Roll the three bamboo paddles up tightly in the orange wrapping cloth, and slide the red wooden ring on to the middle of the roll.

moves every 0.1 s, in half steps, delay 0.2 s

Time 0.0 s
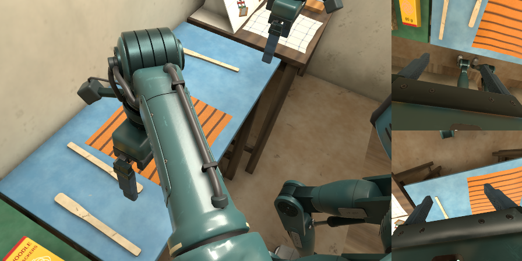C551 R556604403500600499453499412110e612561453 L493608319500600500548501588110e523563251

hold
B504502500
B514507500
B527514499
B539520499
B547524499
B551526500
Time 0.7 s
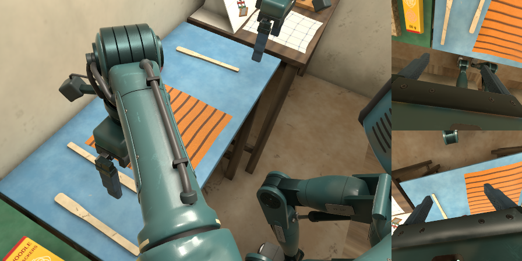C551 R548604404500600499453499412110e606561454 L484607320499600500548501588110e517563251

B551526499
B547524499
B538520499
B526513500
B512506500
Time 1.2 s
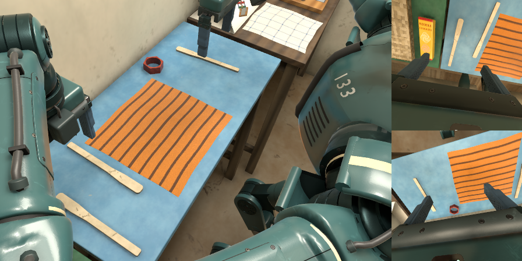C551 R516605405500600499453500412110e573561454 L452608321500600500548500587110e483563253

hold
hold
hold
hold
hold
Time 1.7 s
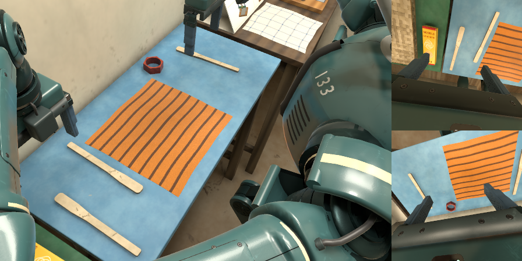C551 R513604405500600499453499412110e569561455 L449608321500600500549501587110e479563253

hold
R500502500 L500502500
R500512500e500512500 L500512500e500512500
R500528500e500528500 L500528500e500528500
R500542500e500542500 L500542500e500540500
R500552500e500548500 L500552500e500546500
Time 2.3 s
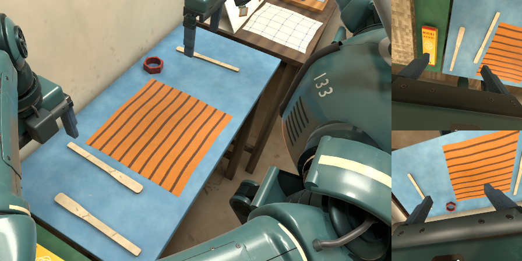C551 R513606405500600499453499412110e569561455 L449610321500600500548501587110e479564253

R500554500e501550502 L500554500e499550498
R500548500e500544500 L500548500e500546500
R500542500e500542500 L500540500e500542500
R500538500e500540500 L500538500e500540500
R500532500e500536500 L500532500e500536500
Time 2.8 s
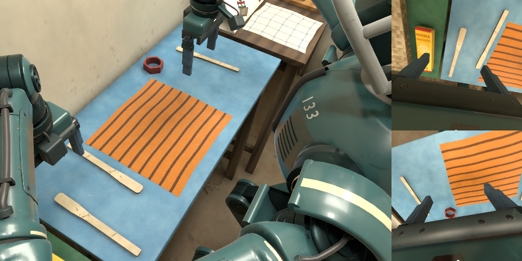C551 R513621405500600500453500412110e569576455 L449624321500600500548501587110e479579253

R500518500e499524498 L500518500e501526502
L500504500
hold
hold
hold
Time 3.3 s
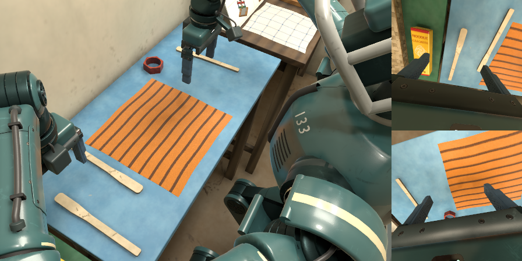C551 R513625405500600499453499412110e569581455 L449628321500600500549501587110e479584253

R505514532500538500489 L517530543500502500471
R510526564500578500478 L533556584500502500460
R513532580500598500500 L541568605499504498460
R512530578500602500475 L538568601502504499460e474508583
R512530576500604500500e546510516 L533572586502502499460
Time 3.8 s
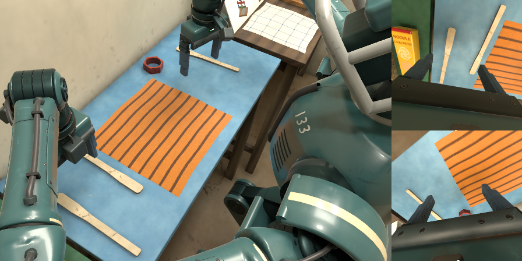C551 R515629416500600499418500443092e577584458 L454638336500600499550501587088e475586263

R512530576500606500482e546508514 L526572569502502499460
R510528576502608499500e543510512 L514574542502502499460
R512530576502610499487e538510510 L506570515502502499467
R512530576502612499500 L501544502
R512530576500610500487 L500514500
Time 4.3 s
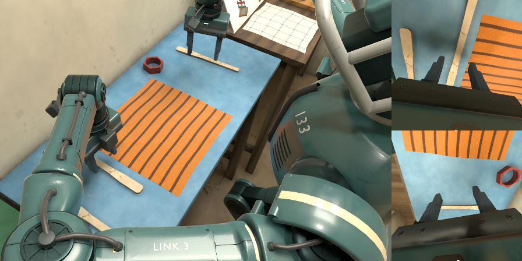C551 R517637437500600500408500539056e588587462 L460657351500600500552500585043e471592277

R512532578500610500500
R512532576502608501494
R509534568502604501500
R508536556502600499500e509508502
R507538540502596499500e504504501
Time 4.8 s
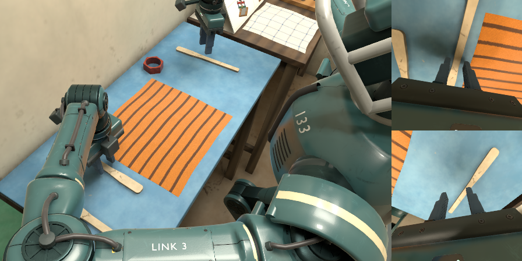C551 R520646457500600500484500599040e595591464 L460659351500600500552500585028e471592277

R503540524502584501500
R501546512501550502500
R501546504
R502530499500502500500
R499510498
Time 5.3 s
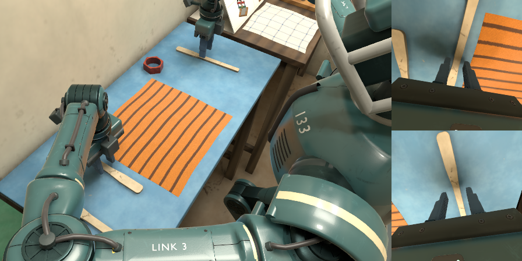C551 R521658463500600500542500591040e596594464 L460659351500600500552500585028e471592277

hold
hold
R500500500
R500504500500498500500 L500504500498500501500
R500510500 L501510502
R501512502500498500500 L501512502
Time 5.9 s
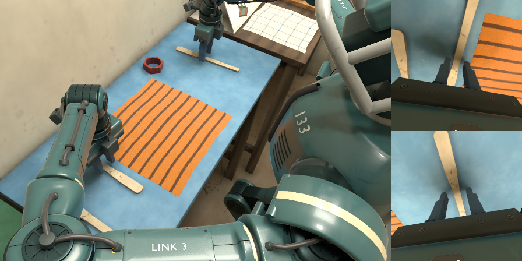C551 R521659463500600500542500591040e596595464 L460659351500600500552500585028e471592277

R498512501 L500512500
R498510501 L500512500
R500512500 L498512501
R500512500 L498512501
R500500500 L500500500
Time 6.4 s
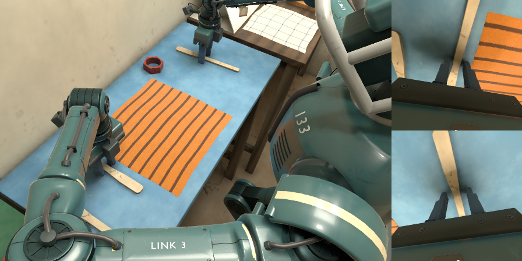C551 R520662463500600500541500591040e595596464 L460662351500600499552500585028e470594278

hold
hold
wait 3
R502500499
L500504500500502500500
L500508500502502501500
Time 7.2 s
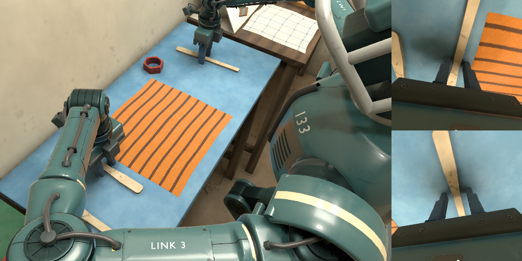C551 R520662463500600500541500591040e595596464 L460662351500600499552500585028e470594278

L500500500500500500500
hold
hold
hold
hold
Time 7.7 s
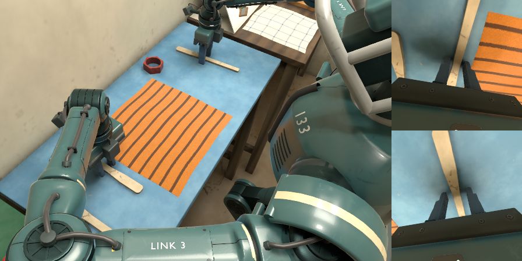C551 R521662463500600500541500591040e595596464 L460662351500600499553501585028e470594278

hold
L500498500502502501500
R500498500500500500460 L500498500502502501472
L500498500500500500500
hold
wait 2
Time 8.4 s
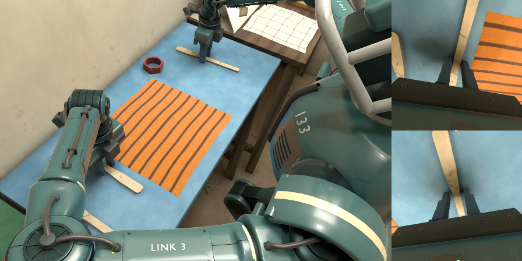C551 R521662463500600500541500591021e595596464 L460662351500600500553500585017e470594277

hold
hold
hold
R500478500 L503464503
R499456498500494500500 L512432511500508500500
R500450492500462500500 L540438536500542500500
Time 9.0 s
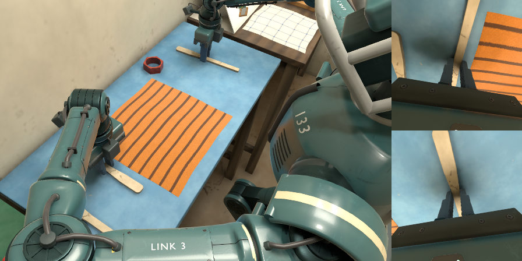C551 R521661463500600500541500591016e595596464 L460662351500600500553500585016e470594277

R503462482500426500500 L568468562500580500500e499482554
R505474467499406498500 L587488579500602500500e500490579
R509482452499398498500 L596496587500610500500e505500594
R509492439500396500500 L595504585500612500500e509508597
R512498432498396501500 L585512577502610499500e514508585
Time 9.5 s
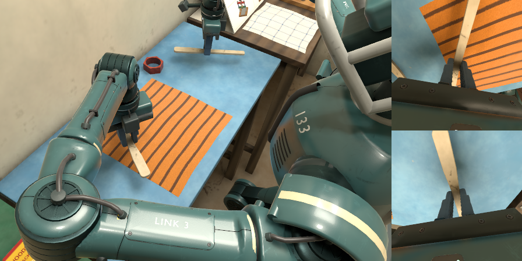C551 R522651458500600500486500599016e597593464 L476650366500600500592500539016e470589288

R511498430498400499500 L559528554502598499500
R510500435499410498500 L533544528502582499500
R507500458499446498500 L512546511501548498500
R504500484 L503538503
R499500498498498501500 L501524502
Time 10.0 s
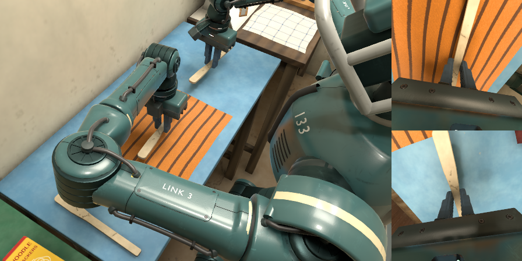C551 R525650440500600500414500551016e596593464 L492658381500600500588500453016e473593308

L500512500501500502516
hold
hold
hold
hold
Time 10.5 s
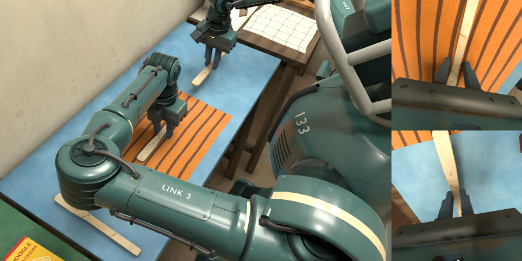C551 R525650440500600500413500549016e596593464 L492662381500600500587500451032e473596309

hold
R475500457e461486495 L498452499
R450500414 L495410491500504500504
R438498393 L481416464500532500500
R440500394 L463450431500562500500e487476425
R441500396 L446478401500578500500e484494394
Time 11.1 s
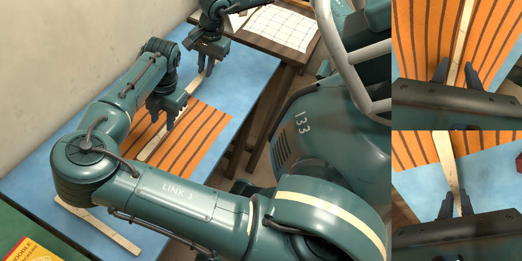C551 R518650428500600500413500549016e588591463 L491650379500600500585500447036e473592307

R439500397 L436496381500584500503e489508374
R438500395 L434506371500586500500e500516363
R441500396 L433508370500588500500e514516361
R441502398 L434506371500588500500e525518372
R444506406 L433506376501586502500e536514379
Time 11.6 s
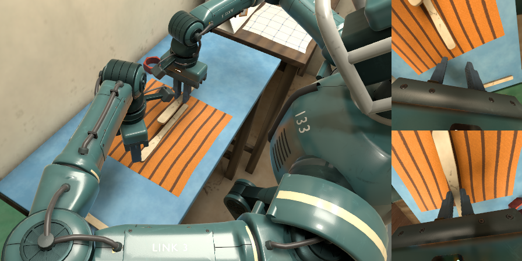C551 R501651396501600500413501549016e555589448 L474647346500600500519500402039e472592271

R460522433 L437514383499584502500
R479536462 L448526400499576502500
R492538486 L468550439498552501500
R499530496 L486564473500526500500
R501520502 L496546493500510500500
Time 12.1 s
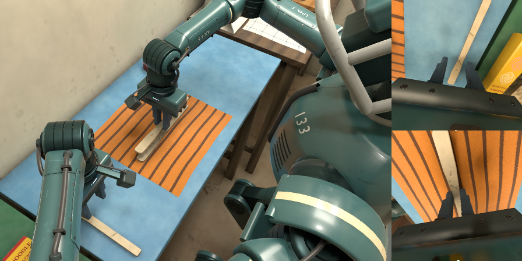C551 R492657381501600500413501549016e542592436 L460653318500600500453500412039e481597246

R501510502500500500516
hold
hold
hold
hold
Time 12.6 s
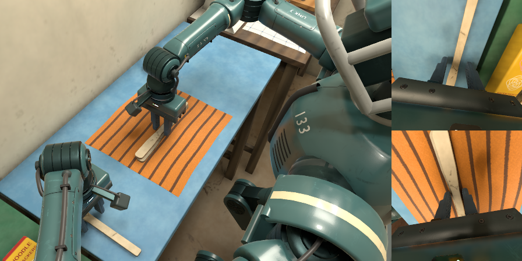C551 R492660381500600500413501549032e542594436 L460659317500600500449500414039e481599245

L500500500
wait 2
L500508500
L500514500500502500500
L500516500
L500512500
L500508500
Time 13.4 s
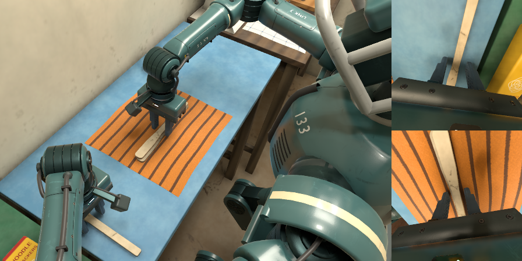C551 R492660381500600500413501549032e542594436 L460661318500600500448500415039e481600245

hold
hold
L500500500500500500461
hold
hold
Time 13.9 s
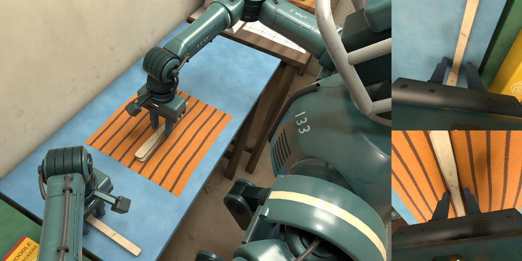C551 R492660381500600500413501549032e542594436 L460662318500600500448500415038e481600245

hold
hold
hold
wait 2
R503456503 L503464503
R511418509500500500497 L507432510500494500500
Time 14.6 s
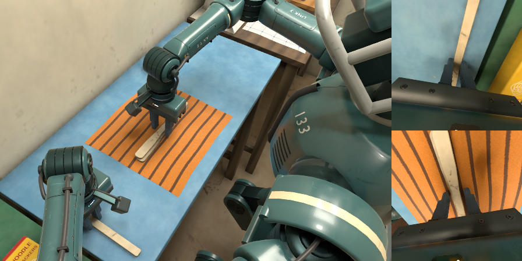C551 R492660381500600500413501549032e542594436 L460662318500600500448500415016e481600245

R539426534501500502500 L522438539498470501500e484472530
R569464559 L538466572498442499500
R591490578e590488574 L549484598499426498500
R604500584 L556492607500420500500
R607504588 L559496610500418500500
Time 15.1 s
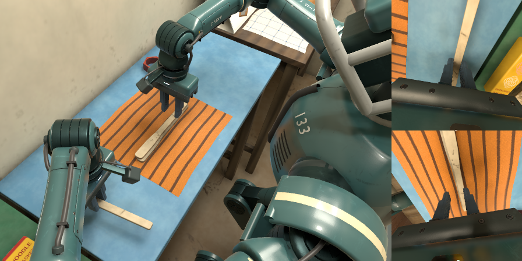C551 R500646388499600500413499549029e551587444 L464651326500600499468499405016e478595252

R607506590499500498497 L560498612500416500500
R607506590 L560498612499414498500e486486617
R609506589 L560498612501416498500e496484616
R609508589 L558498612502418499500
R601506583 L556502609500424500500
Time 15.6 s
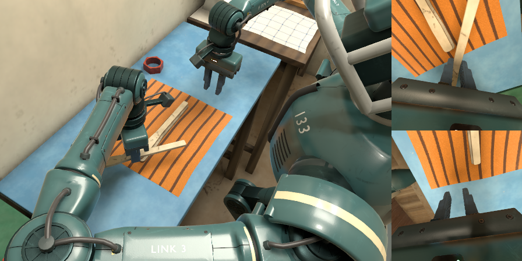C551 R527647412499600500413499549026e585589462 L479650356500600499543499410016e470593282

R563504552 L545518583500442500500
R522502519 L527532550500464500500
L508536521502482499500
L502532506
L500522500
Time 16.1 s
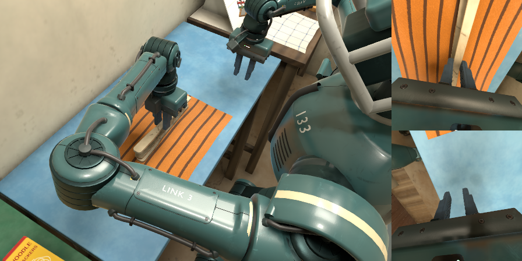C551 R547648428499600500413499549026e614595464 L492653380500600499586499449016e473593308

L499510498500500500516
hold
L500500500
hold
L500500500
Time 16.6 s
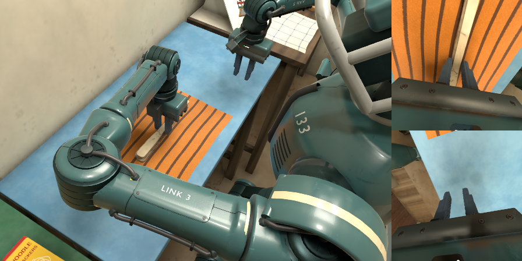C551 R547648428500600500413500549026e614595464 L492658381500600500587500451030e473596308

hold
hold
R482504466 L501464496e501474496
R462510432 L504434486500500500497
R453512418e394480502 L512450457
R456512419e393478491 L523488427
